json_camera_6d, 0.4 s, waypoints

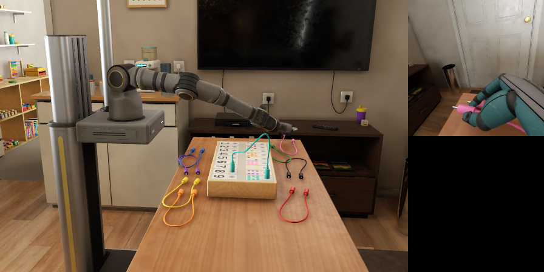R 350 -9 1655, 14 37 92, 98 5 -17, 3, tips 13 28 104, 13 48 105, 5 38 53. Base. Camera 465, 0 -97 -26
{"arm": {"position": [0.350, -0.009, 1.655], "rotation": [0.107, -0.927, 0.359, 0.984, 0.047, -0.172], "gripper": 0.003, "thumb": [0.013, 0.028, 0.104], "index": [0.013, 0.048, 0.105], "middle": [0.005, 0.038, 0.053]}, "base": [0.000, 0.000, 0.000]}

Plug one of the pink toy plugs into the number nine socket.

{"arm": {"position": [0.330, -0.105, 1.627], "rotation": [0.125, -0.866, 0.483, 0.971, 0.006, -0.239], "gripper": 0.000, "thumb": [0.015, 0.045, 0.098], "index": [0.016, 0.030, 0.098], "middle": [0.005, 0.038, 0.052]}, "base": [0.000, 0.000, 0.000]}
